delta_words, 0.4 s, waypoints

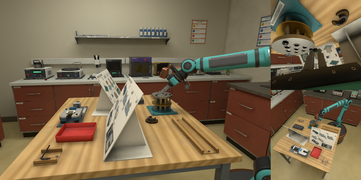R 179 253 1025, -64 73 25, -37 0 -93, 12. Base. Camera 1262, 0 23 97, 100 0 0

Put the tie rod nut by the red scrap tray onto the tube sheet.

R left 1 up 7 away 120 cw 8 close 12 B500500500
